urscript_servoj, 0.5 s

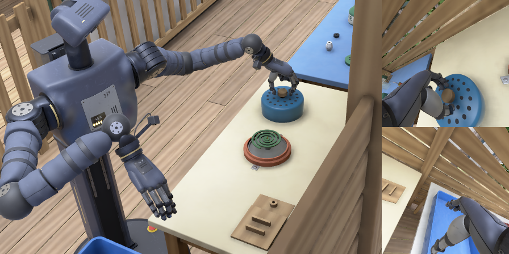R joints 89 36 -67 112 -119 99 -112, 534 -113 255, 0 0 -100, 100 0 0, 96, tips 15 -12 123, 21 106 124, 4 106 125, -13 107 122, -28 104 102. L joints -38 45 65 113 48 -81 21, 287 647 89, 0 0 -100, -73 -68 0, 44, tips 15 -17 124, 24 -76 125, 6 -76 125, -10 -40 66, -21 -39 60. Torso joints 676. Base. Camera 1453 -654 1290, -64 47 -61, 65 75 -11
servoj([1.5484, 0.6342, -1.1718, 1.9624, -2.0716, 1.7314, -1.9629]) # right
rq_move(0) # right
set_thumb([0.015, -0.012, 0.123]) # right
set_index([0.021, 0.106, 0.124]) # right
set_middle([0.004, 0.106, 0.125]) # right
set_ring([-0.013, 0.107, 0.122]) # right
set_little([-0.028, 0.104, 0.102]) # right
servoj([-0.6628, 0.7830, 1.1287, 1.9728, 0.8459, -1.4176, 0.3589]) # left
rq_move(138) # left
set_thumb([0.015, -0.017, 0.124]) # left
set_index([0.024, -0.076, 0.125]) # left
set_middle([0.006, -0.076, 0.125]) # left
set_ring([-0.010, -0.040, 0.066]) # left
set_little([-0.021, -0.039, 0.060]) # left
set_torso([0.676])
set_base([0.000, 0.000, 0.0000])

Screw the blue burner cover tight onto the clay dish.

servoj([-0.6630, 0.7720, 1.1198, 1.9720, 0.8390, -1.4049, 0.3556]) # left
rq_move(211) # left
set_thumb([0.015, -0.025, 0.124]) # left
set_index([0.024, -0.066, 0.125]) # left
set_middle([0.006, -0.066, 0.125]) # left
set_little([-0.021, -0.040, 0.060]) # left
set_base([0.000, 0.000, 0.0005])
